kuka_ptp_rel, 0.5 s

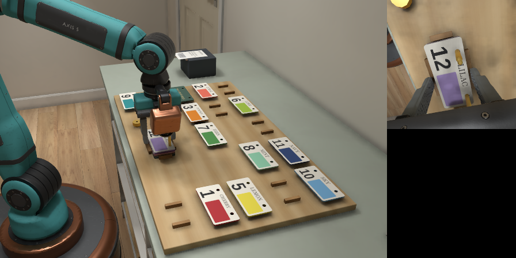R joints 6 -15 124 0 71 60, 479 -44 47, 0 0 -100, 92 40 0, 62. Camera 665 -916 565, -9 87 -49, 99 11 0

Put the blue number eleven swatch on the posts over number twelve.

PTP_REL {A1 -0.15, A2 0.30, A3 -4.21, A4 -0.01, A5 3.90, A6 0.17}
